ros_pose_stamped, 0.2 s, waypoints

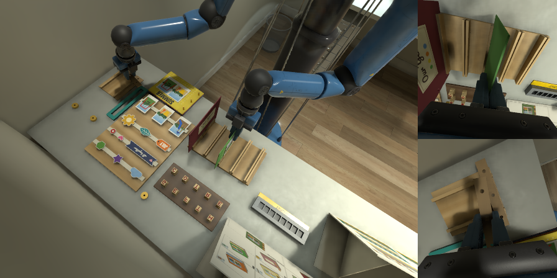R 469 -473 61, -1 -24 -97, -100 7 -1, 21. L 401 56 125, 26 6 -96, -18 98 2, 6. Base. Camera 759 201 788, -38 -26 -89, -69 72 8
right_pose: {position: {x: 0.4686, y: -0.4727, z: 0.0607}, orientation: {x: 0.676, y: -0.726, z: 0.086, w: 0.087}}
right_gripper: {position: 0.0207}
left_pose: {position: {x: 0.4014, y: 0.0561, z: 0.1254}, orientation: {x: -0.089, y: 0.987, z: 0.020, w: 0.135}}
left_gripper: {position: 0.0058}
base: {forward: 0.0000, left: 0.0000, turn_left: 0.000}

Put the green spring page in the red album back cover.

right_pose: {position: {x: 0.4478, y: -0.4253, z: 0.0694}, orientation: {x: 0.576, y: -0.808, z: 0.069, w: 0.098}}
right_gripper: {position: 0.0000}
left_pose: {position: {x: 0.4013, y: 0.0568, z: 0.1256}, orientation: {x: -0.090, y: 0.986, z: 0.020, w: 0.136}}
left_gripper: {position: 0.0000}
base: {forward: 0.0001, left: 0.0001, turn_left: 0.000}
